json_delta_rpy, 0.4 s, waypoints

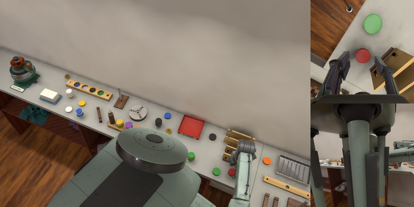R 526 -231 43, 0 0 -100, 62 78 0, 63. Base. Camera -181 -299 1405, 46 39 -80, 64 -77 -1

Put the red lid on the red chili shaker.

{"arm": {"position": {"x": 0.6, "y": 2.4, "z": -19.7}, "grip": 0.37}, "base": {"forward": 0.0, "left": 0.2, "turn_left": 0.0}}
